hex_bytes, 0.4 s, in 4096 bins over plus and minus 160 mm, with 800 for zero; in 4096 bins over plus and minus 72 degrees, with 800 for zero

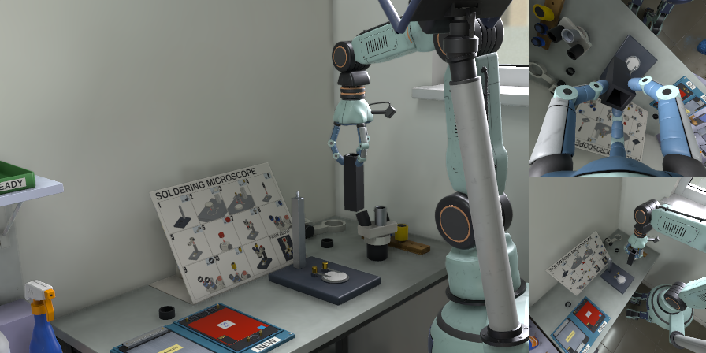R 205 360 1607, 0 100 0, -63 0 -77, 34, tips 0 -23 145, 23 13 146, -23 13 146. Base. Camera 673, -1 24 97, 100 4 0

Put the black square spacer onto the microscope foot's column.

47BA2D59B7FD800863DD78008008007F480D7F3800800800800800800
